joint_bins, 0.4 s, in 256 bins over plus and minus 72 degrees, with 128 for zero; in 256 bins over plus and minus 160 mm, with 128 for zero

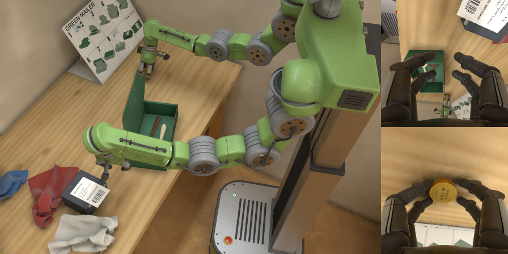R joints 17 27 31 31 32 -95 -79, 646 -358 839, 17 0 -98, 0 100 0, 44, tips 18 -29 147, 18 31 147, -18 30 147, -18 -30 147. L joints 13 17 47 52 93 -163 -109, 580 239 995, 2 -30 -95, 100 5 1, 30, tips 18 23 146, 18 -23 147, -18 -23 146, -18 22 147. Torso joints 749. Base. Camera 232 900 2113, 10 -61 -79, -98 -19 2

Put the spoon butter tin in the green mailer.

128 128 128 128 128 128 128 37 128 134 128 128 124 128 128 124 128 128 133 128 128 128 128 128 128 128 128 61 128 128 128 128 128 128 128 128 128 128 128 128 128 128 128 128
